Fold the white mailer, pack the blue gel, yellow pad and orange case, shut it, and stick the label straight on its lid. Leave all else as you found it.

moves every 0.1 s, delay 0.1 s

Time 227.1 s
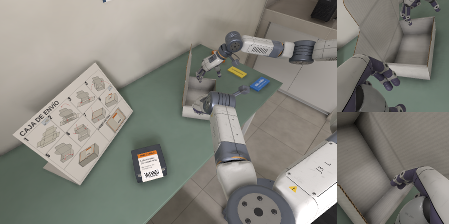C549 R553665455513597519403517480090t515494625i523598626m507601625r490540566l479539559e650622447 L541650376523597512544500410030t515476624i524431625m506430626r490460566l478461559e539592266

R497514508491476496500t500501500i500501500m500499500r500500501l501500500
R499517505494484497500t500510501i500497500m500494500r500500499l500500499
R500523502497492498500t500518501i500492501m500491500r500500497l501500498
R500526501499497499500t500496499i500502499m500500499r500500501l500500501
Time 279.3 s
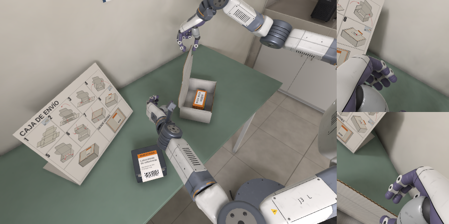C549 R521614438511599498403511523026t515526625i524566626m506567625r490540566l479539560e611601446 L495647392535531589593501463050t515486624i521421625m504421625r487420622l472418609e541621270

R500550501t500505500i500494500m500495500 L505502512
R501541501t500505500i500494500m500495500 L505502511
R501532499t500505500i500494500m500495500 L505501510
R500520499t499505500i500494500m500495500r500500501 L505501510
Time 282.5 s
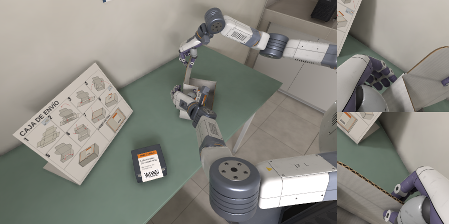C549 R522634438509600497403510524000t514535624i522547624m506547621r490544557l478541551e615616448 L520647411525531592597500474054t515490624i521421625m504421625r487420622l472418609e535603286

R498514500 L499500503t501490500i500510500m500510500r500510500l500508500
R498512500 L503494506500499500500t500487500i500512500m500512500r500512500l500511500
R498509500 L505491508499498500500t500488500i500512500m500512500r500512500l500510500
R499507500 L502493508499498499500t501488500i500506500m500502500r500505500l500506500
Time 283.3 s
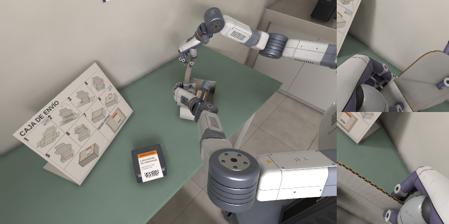C549 R522634438510599497403510524000t514535624i522547624m506548621r490544557l478541551e615616448 L520645413523531592597498477018t515468622i521435624m504434624r488433621l472434610e534599288

L498500505499501498500t502480492i500519494m500512497r500505499
L499500505t501488495i500518494m500511497r500502500
L499500506499500498500t500488495i500518494m500511497
L499500507500501498500t500490497i499512497m500506499e500493508
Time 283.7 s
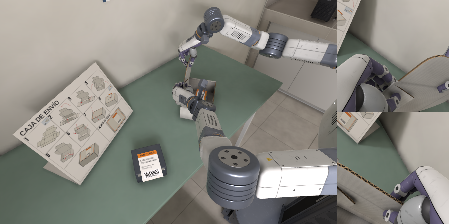C549 R522634438510599497403510524000t514535624i522547624m506548621r490544557l478541551e615616448 L519645414524531592597496477001t516458620i520443623m504441623r488438620l473436609e534598290

Re501500501 L500500507500501498500t499497500i500507498m500503500
Lt499502501i500504499m501502500r500499501l500499500
L501501506t499505502i500501500m501500500r500498501
Lt500506502i500499500
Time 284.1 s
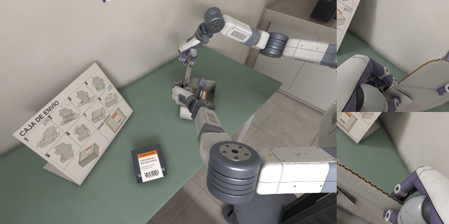C549 R522634438510599497403510524000t514535624i522547624m506548622r490544557l478541551e615615448 L518644415524531592597494476004t514462622i521444624m504442624r488438621l473436609e534596291

Lt500505501m500499500l500499501
Lt501501501i500501501m500501501
Li500501501
Lt502500500
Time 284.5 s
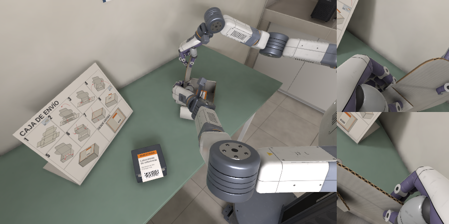C549 R522634438510599497403510524000t514535624i522547624m506548622r490544557l478541551e615615448 L519644416525531592597494476012t513469624i521443625m504441625r488437621l473435610e534596292

R499505499t503520493i498492496m499495497 L499502502t502492498i500505498m500504498l500501500
R500502500t501500500i500499500m500499500r500500501 L498502503499500499500t503479493i499511496m500507497r500502500l500502499
R500501500500500500500t500498500i500502500m500502500r500501500 L497501504499500498500t505468486i499517492m500510495r500503499l500503499
Rt500497499i500505500m501505500r500500499 L496501502499500498500i499516493m500509496r500504499
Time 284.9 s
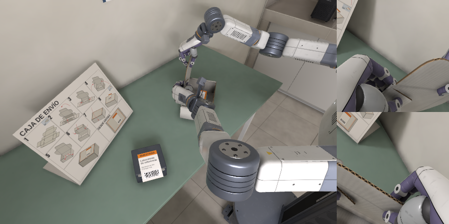C549 R522634438510599497403510524000t514533624i523548625m506548622r490544557l478541551e615615449 L518644416525531592597493476003t515463623i521446624m504444624r488438621l473436609e534596292

Rt500492499i500515499m501513501r500499501l500499501 L495501502500500498500t504472487i499516493m500510496r500503499
Rt501486500i501523500m501519503r500496504l500499504 L495501501500500498500
R503500510497500502500t501492501i501520500r500498505l500499503 L496501501t504471486i497517493m501511496r500502500
R508501529490501505500t501498501i501509501m500509502r500497506l501499505 Lt504470485i495515493m501511495
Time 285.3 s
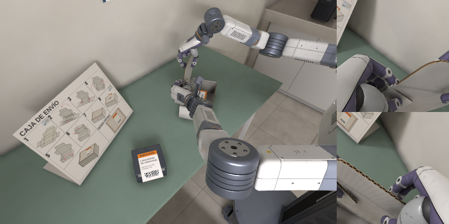C549 R522634438510599497403510524027t515523624i523566625m507564624r490541560l478540554e616615449 L517645417526531592596491476002t515464623i525448624m504445624r488441620l473438609e534596293

R513502547485501508500i500501500r500498507l501499504 L498501500499499499500
R515503555482501509500r500499507l501499504 Li501517491r500502500
R514503553482501509500i500499500r500500506l500500502
R513503552482501508500r500501503l500500501 L499503500
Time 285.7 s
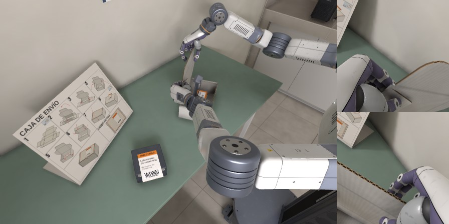C549 R526635454501597478403506523032t515523625i523570625m507570625r490539568l479539559e623619455 L517644417526531592597490476002t513463623i519448624m503445625r488442621l473438609e534594293

R513503552482501509500r500500499 Li499516492r500503499
R514504552482501509500r500500496
R512504541486501507500r500500497
R506501523493501504500 Lt504469485i493513494r500503499
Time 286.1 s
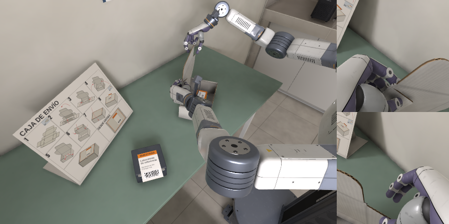C549 R531636473490589455403501523032t515523625i524570625m507570625r490540567l479539559e629621460 L516645417526531592597489476001t515464623i528450624m504446625r488443621l473438609e534595294

hold
Li492514493
hold
R501501500
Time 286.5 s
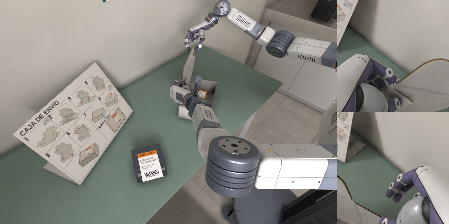C549 R531635477488587452403500524032t515523625i524570625m507570625r490540567l479539559e630620460 L516645417526531592597490476001t515464623i527449624m504446625r487443621l473438609e534595294

R505501501500503500500 L498502500500500499500i492515492r501504498e500498503
R509500501500505500500 L497503501499500497500e501495504
R508500501499505500500 Le500496505
hold
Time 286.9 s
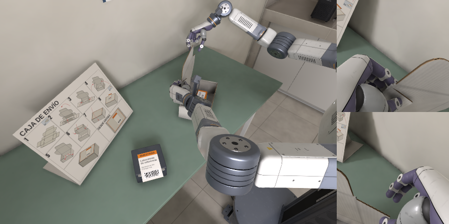C549 R533635477486587452404499528032t515523625i524570625m507570625r490540567l479539559e632623461 L516644417526531592596488476001t514463623i522448624m503445625r488443620l473438609e534594294

hold
R499502500
hold
hold
R498513497t500506500i500495500m500495500
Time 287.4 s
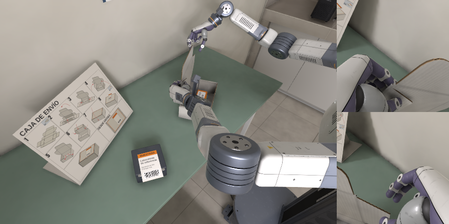C549 R534636477485586452404500529032t515523625i524570625m507570625r490540567l479539559e634623462 L516644417526531591596488476001t514463623i521448624m503445625r488443620l473438609e534593295

R497526494
R497532492t500506500i500495500m500495500
R497525494t500505500i500495500m500495500
R498515496t500505500i500495500m500495500 Lt506470486
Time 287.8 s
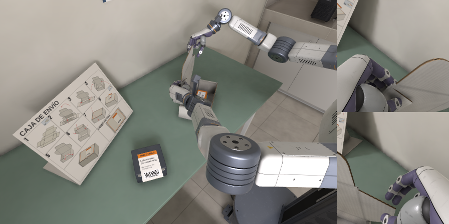C549 R533643475485586452404500529021t515529625i524565625m507565625r490540567l479539559e635628461 L516644417526531591596488476001t514463623i521448624m503445625r488443620l473438609e534593295

R499507499t499505500i500495500m500495500
R499501500t499505500i500495500m500495500
Rt500506500i500495500m500495500
Rt500506500i500495500m500495500
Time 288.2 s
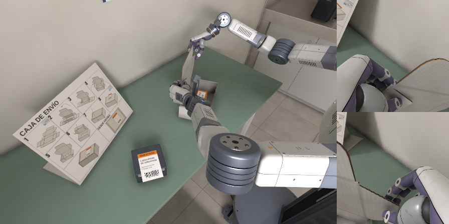C549 R533647474485586452404500529007t515536625i524558626m507558625r490540567l479539559e635630460 L516644417526531591596488476002t514463623i521448624m503445625r488443620l473438609e534593295

R500500500500502500500t500506500i500495500m500495500
R504501499501515499500i500494500m500495500e519511507
R509501496501530499500t502515494i498494497m499494496r500500498l500500499
R512501493500538500500t504529486i497488494m498488492r500500497l500500497
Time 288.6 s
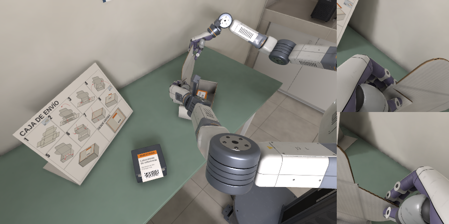C549 R533647474483587453406500535000t515539626i524554626m507554626r490540567l479539559e637631461 L516644417527531591596488476002t514463623i521448624m503445625r488443620l473438609e534593295

R513501491499538501500t505538478i496484491m498483489r500500497l501500497
R512501490499537500500t506535480m499481489r500500497 Lr500505498
R512501487500536500500m499479488r500500497l501501498
R511500485500535500500t507535480r500500497l500500498
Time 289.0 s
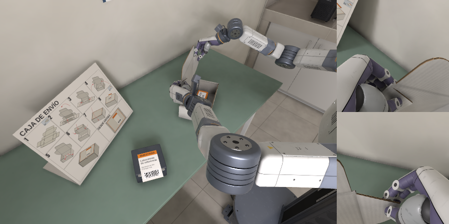C549 R538647471460587470439500580000t513543624i528551624m506556626r490540563l479539556e648639463 L516644417527531591596488476002t514463623i521448624m503445625r488443620l473438609e534593295

R509500482499534500500m498478487r500500497l500500498
R506500482499531500500t508534481r500500497l500500498
R504501482499526500500 L499504500t505471486r501506497
R503501481500520500500t509534481i492485493r500501498l500501498
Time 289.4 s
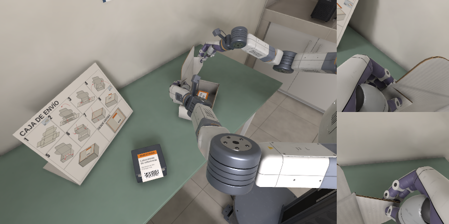C549 R542647467451586490479499598000t513543624i528551624m507557626r491540559l479540553e646644459 L516644417527531591596488476001t514463623i521448624m503445625r487443620l473438609e534593294

R502501482499515500500
R500501487499508499500i494483491r499501498
R499502494499503499500
Rr500501499l500501499
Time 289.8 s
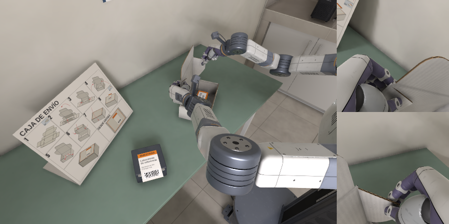C549 R544647461450586499496499600000t515542624i524553625m506555625r490541557l479541552e640646454 L515644417526531591596488476001t514463623i521448624m503446625r488443620l473438609e534593294

hold
hold
R497500495t502519492i495491496m499490495
R497500491499497499500t500501500i499500500m500499500
R496500488500492500500t500498500i501502500m500502500
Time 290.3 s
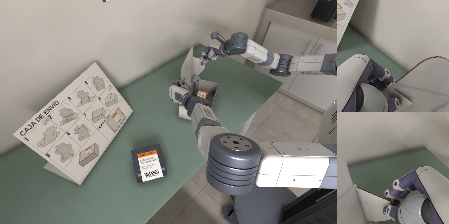C549 R544647461450586499497500600000t516542624i527553625m507554625r490541556l478542551e640646454 L515644417526531591596488476001t514463623i521448624m503446625r488443620l473438609e534593294

R496500489500486500500t500496500i501503500m500504500
R497500492500479500500t500489499i502510500m500511500r500499502l500499502e515498510
R497500496499474499500t499475499i499520499m500520500r500497503l501498503
R498501499499469499500t499476499i496521498m500520500r500499506l501498505
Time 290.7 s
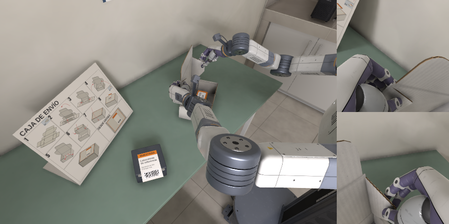C549 R543646457451586491481499598009t516536624i528560626m507560625r490541557l478541551e642646455 L515644417526531591596487476001t514463623i521448624m503446625r488444620l473438609e534593294

R499501501499467500500t499485500i495521497l500499503
R500501503500465500500t499496500i495514497r500500503
R499501504500464500500i496507498r500500502l500500502 Lt504471487i498516492
R498501505500465500500i498500501m499500500r500500502
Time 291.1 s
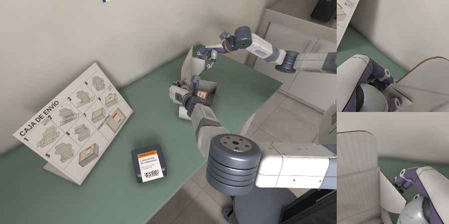C549 R543647456460587471442500581055t515514624i523588623m507580625r491540563l478539556e650644461 L515644417526531591596488476001t514463623i521448624m503446625r488444620l473438609e534593294

R499501504500469500500i500493503
R502500500500480501500i503490503m500499500r500500502l500500502 Li494517491
R504500496i503489502
Ri502489501
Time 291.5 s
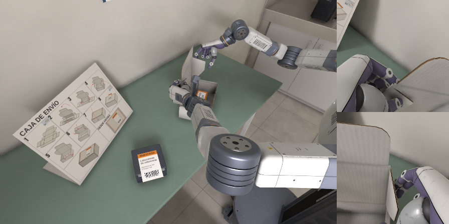C549 R543646458473587459416500555054t515514624i520588624m506580625r491540565l478539558e652640464 L515645417526531591596487476001t515464623i526449624m504446624r488444620l473438609e534593294

R501501495i502490500 Li499515493
Ri502491500
R499502496499499499500i503492500
hold
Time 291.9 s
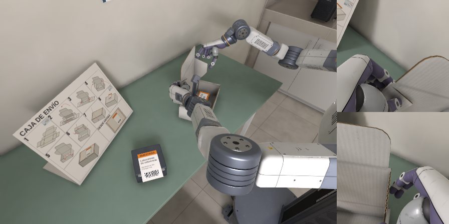C549 R545646457473587458415499552050t515514624i521580626m506579625r491540566l478539559e654641464 L515644417527531591596487476002t514464623i520448624m503446625r488443620l473438609e534593294

Ri503495499
Ri504496499
hold
Ri503499500
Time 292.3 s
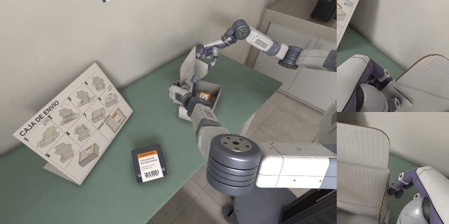C549 R545646457474587457415500552048t515514624i522576625m506579625r491540566l478539559e654641464 L515644417527531591596488476002t514463623i520448625m503446625r488443620l473438609e534593294

Ri503500500
Ri502501500 Lt504472487r501507496
Ri502502500
hold
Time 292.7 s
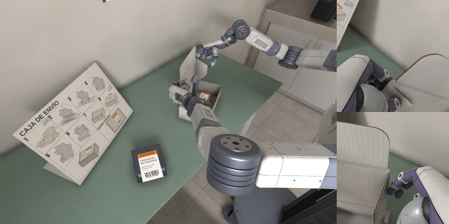C549 R545646457474587457415500552048t515515624i524576625m506579625r491540566l478539559e654641464 L515644417527531591596488476001t514463623i520447625m503445625r488443620l473438609e534593294

R499500496i502502501 L502504501500500500500
R502500496500501499500i502502501 L503504501500500501500r501506497
R506500495500503499500 L505504500501500502500
R510501492500504500500 L507504499501500504500
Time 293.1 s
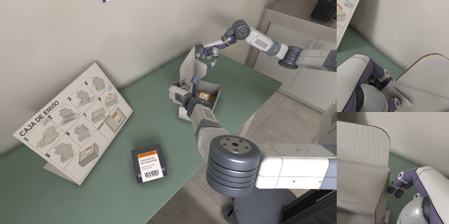C549 R545646457474587457415500552050t515515624i524579626m506579625r491540566l478539559e654641464 L515644417526530592596488476001t514463623i520447625m503446625r488443619l473438609e534594294

R511502490500504502500i501499500 L509504499502500506500
R512503488501504503500e516506501 L509504499502500507500
R511504487501504503500i501496499e516505501 L509505498503500507500
R510505487501503503500 L508505499503500506500
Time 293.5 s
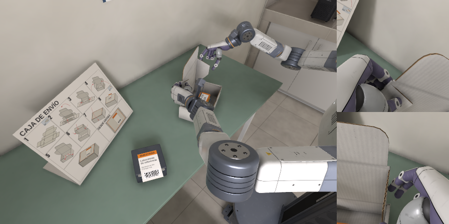C549 R549647455470586460418498558052t515515624i524584626m506579625r491540566l478539559e659643464 L518644416524529592597497476001t514463623i520447625m503446625r489443619l473438609e534597292

R508505489500502502500i501493499 L507505499502500505500
R504504492500501501500 L504505500501500503500
R501502496i501493500
Lt503473488i500517492m501511494r500505497
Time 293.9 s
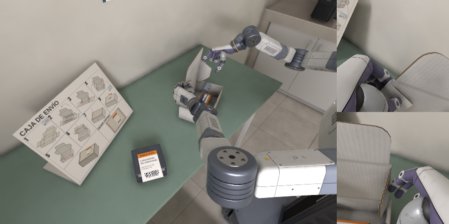C549 R553648452465586462421495561051t515514624i524581625m506579625r491540566l478539559e663644464 L520644415522528593597505476001t514463623i520447625m503445625r489443619l473438609e534600290

Ri500495500 L501504502
hold
R501503498500499500500t500497500i500501500m500503500 L503505501500500501500t504473488i503516493m502512494
R504505496501500502500 L507505499502500505500
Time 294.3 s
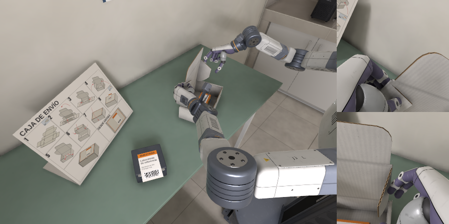C549 R553648452465586462421495561049t515514624i524578625m506579625r491540566l478539559e664644465 L520644415522528594597505476001t513463623i517447624m503446625r488443619l473438609e534601290

R508507495502500504500i501503500m500502500 L511506497504499509500
R511509493503500505500 L515507495505499513500e501516498
R513511493503500506500i501503501 L517508494506500515500e501517498
R513512493503500506500i501503501 L518509493507500516500i503517491e502520500
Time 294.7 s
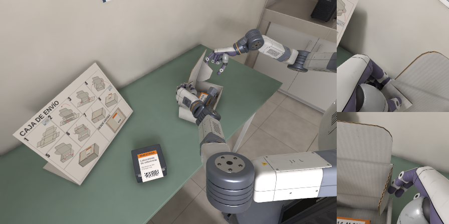C549 R555649450462585463421491561053t515512624i524579625m506582625r491540566l478539559e669646464 L522645414519526595596515477001t514463623i517447625m504445625r488443619l473438609e534605289

R513514493503500506500i501503500 L518510494508500516500t503475489i503518491m501512493e502522501
R511513494503500506500i501503500 L516510494507500515500e502519501
R511510500502500505500 L513509496505500511500
R512501514 L508507498503500506500
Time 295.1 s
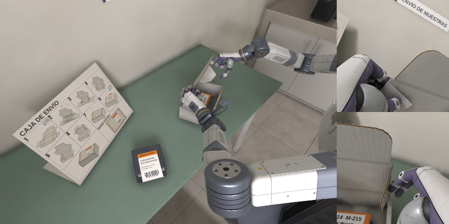C549 R560654448454583468422481560055t515512624i524583625m506582625r491540566l478539559e678650463 L529647411514519597590540479001t514462623i518446625m503445625r488443619l473438609e535612289

R510489524502499498500i500501500
R502478525505498493500i500499500
R490468520509496488500i499498500
R478460513514494482500 L500503501
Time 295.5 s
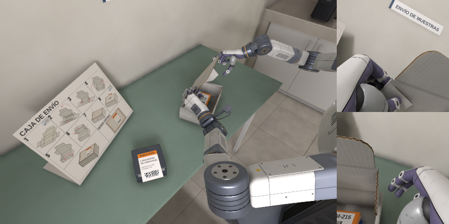C549 R564652454454583469422479559056t515512624i524584626m506582625r491540566l478539559e681645465 L531648410513517598587545481001t514462623i518446625m503445625r488443619l473438609e535614289

R471454509517493478500
R468451507518492477500 Lt502475489r500504498
R469455501516493479500
R470462490514494482500
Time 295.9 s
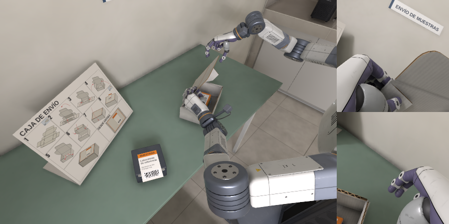C549 R556637459478596483414488549055t515511624i524582626m506582625r491540566l478539559e657631470 L531648410513517598587545481001t514462623i518446625m503445625r488443619l473438609e535614289

R471475474510497487500
R471489456
R471499444502500498500
R471503438e462496474
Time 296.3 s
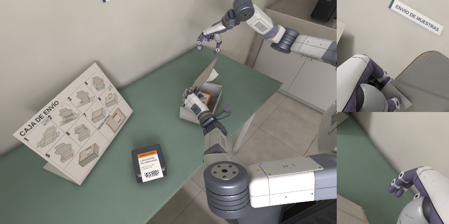C549 R544624451500600499409500542055t515511624i524582626m506582625r491540566l478539559e634618464 L531648410513517598587545481001t514462623i518446625m503445625r488443619l473438609e535614289

R470504438e463495472
R470504438e463493469
R476504448e471493474
R486501470e484494485 Lt501475489i502519491
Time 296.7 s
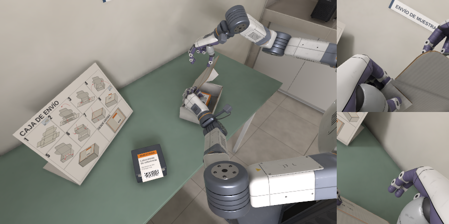C549 R534625427501600500409500542055t515511624i524582626m506582625r491540566l478539559e620616453 L531648410513517598587545481001t514462623i518446625m503445625r488443619l473438609e535614289

Re496498496
R500501501
hold
hold
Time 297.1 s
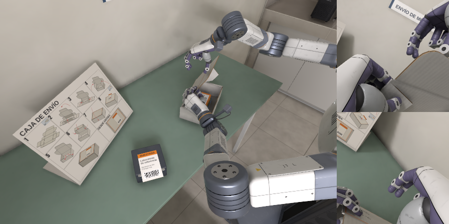C549 R530625419500600500409500542055t515511624i524582626m506582625r491540566l478539559e615615449 L531648410513517598587545481001t514462623i520446625m503445625r488443619l473438609e535614289

hold
R499500501
R499500502
hold
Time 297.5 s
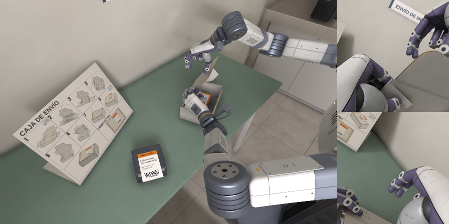C549 R530626419500600500409500542055t515511624i524582626m506582625r491540566l478539559e615615449 L531648410513517598587545480001t514462623i520446625m503445625r488443619l473438609e535614289

hold
hold
R506502499500498500500 L503502499501500502500
R512505497500497501500 L506502498502500505500
R519507494501497503500 L506502498
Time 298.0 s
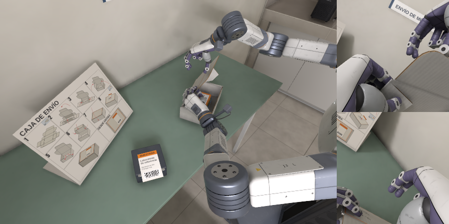C549 R530625419500600500409500542055t515511624i524582626m506582625r491540566l478539559e616615449 L531648410513517598587545481001t514462623i520446625m503445625r488443619l473438609e535614289

R522509491502499505500
R524513490504500508500 L502502499500500501500
R523520490505500510500 L501502499500500502500m501512493r500502499
R521527491506500512500t500496501e525523513 L501501500501501503500
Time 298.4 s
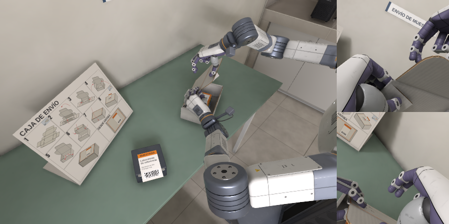C549 R537628417495600502408495539052t515514624i524582626m506582625r491540566l478539559e621620453 L533648410513516598585549481001t514463623i520447625m504446625r488444618l473438609e535615289

R517533493506500513500t500494501 L501500500501501504500t502473488i500516492
R512536495506500514500t500493501 L502500499501501504500t504471487i500513493
R508537496506500514500t500492501 L503500498501501505500t507469487i500509496m503511494
R503536498507500515500 L505502497501503507500t510467486i500505498m503510495
